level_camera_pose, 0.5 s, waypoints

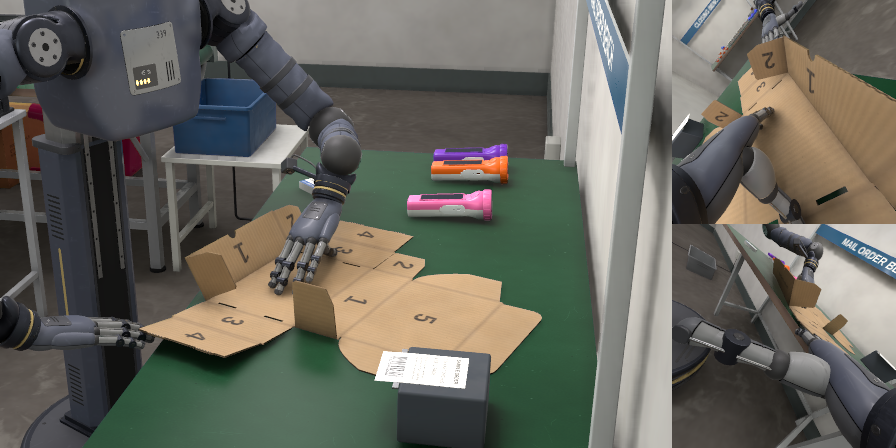R -377 756 1286, 23 96 16, 79 -28 55, 96, tips 122 1 31, 27 143 97, 4 153 102, -18 145 98, -39 123 85. L -55 722 1561, 3 100 -4, 51 2 86, 96, tips 13 37 105, 25 -139 102, 8 -148 108, -16 -132 111, -36 -120 88. Base. Camera 1478, 0 37 93, 100 1 0
R406689571523596516579472555096t500500500i500500500m500500500r500500500l500500500 L486681640503600496551502586096t500500500i500500500m500500500r500500500l500500500 B500500500

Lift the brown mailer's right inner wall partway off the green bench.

R418680564515596521559474576096t501500500m498499501r500504496 L486683641502600497552502586096t502499501i500501501m499502502r504507505
